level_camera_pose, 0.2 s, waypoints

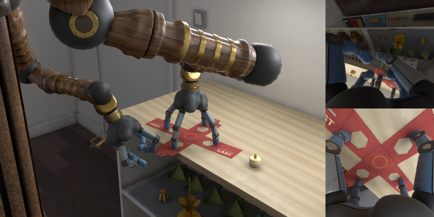R 90 708 1315, 0 100 0, 82 0 -58, 192, tips 0 -106 179, 106 0 179, 1 106 179, -106 0 179. L -81 736 1161, 48 87 -12, -84 50 21, 14, tips 0 0 178, 34 0 132, 0 -34 132, -34 0 132. Base. Camera 725, -1 42 91, 100 2 0
R523677579500600500582500442192t500500500i500500500m500500500r500500500 L480684540548587488416550521014t500500500i500500500m500500500r500500500 B500500500

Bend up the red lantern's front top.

R523678579500600500582500442177t500501500i500499500m501497501r505500501 Lr500500501 B500501500
